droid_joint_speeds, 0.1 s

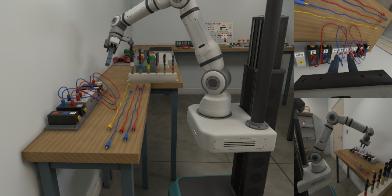R joints 32 21 93 35 72 -56, 572 -173 191, 27 48 -83, -26 87 42, 23. Torso joints 362. Base. Camera 397 1028 411, -2 -94 -33, -100 3 -2

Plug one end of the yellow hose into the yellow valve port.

[-0.25, -0.13, 0.18, -0.03, 0.06, 1.21, 0.79, 0.000, 0.000, 0.000, 0.00]
